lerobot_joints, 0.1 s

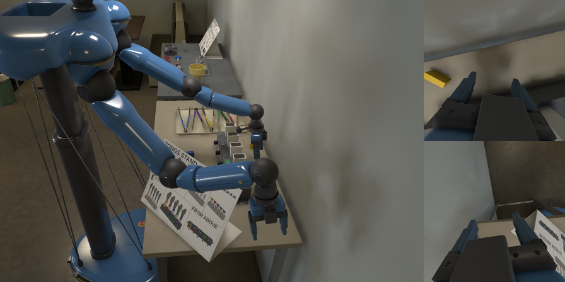R joints 33 43 79 0 -109 57, 592 -552 254, 18 -12 -98, -98 -1 -17, 79. L joints -13 55 25 4 -69 -11, 723 48 87, 16 -11 -98, -39 -92 4, 79. Torso joints 717. Base. Camera 333 -1098 992, 11 81 -58, 99 -10 4
{"right_j1.pos": 33.0, "right_j2.pos": 42.7, "right_j3.pos": 78.9, "right_j4.pos": -0.5, "right_j5.pos": -109.2, "right_j6.pos": 56.7, "right_grip.pos": 84, "left_j1.pos": -13.1, "left_j2.pos": 54.7, "left_j3.pos": 24.7, "left_j4.pos": 4.3, "left_j5.pos": -68.8, "left_j6.pos": -10.9, "left_grip.pos": 84, "t1.pos": 716.8, "forward.pos": 0.0, "left.pos": 0.0, "turn_left.pos": 0.0}

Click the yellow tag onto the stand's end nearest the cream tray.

{"right_j1.pos": 32.5, "right_j2.pos": 42.2, "right_j3.pos": 80.5, "right_j4.pos": -0.9, "right_j5.pos": -110.1, "right_j6.pos": 57.0, "right_grip.pos": 84, "left_j1.pos": -12.6, "left_j2.pos": 53.3, "left_j3.pos": 27.6, "left_j4.pos": 4.7, "left_j5.pos": -70.2, "left_j6.pos": -11.3, "left_grip.pos": 84, "t1.pos": 716.8, "forward.pos": -1.1, "left.pos": 27.5, "turn_left.pos": -1.9}
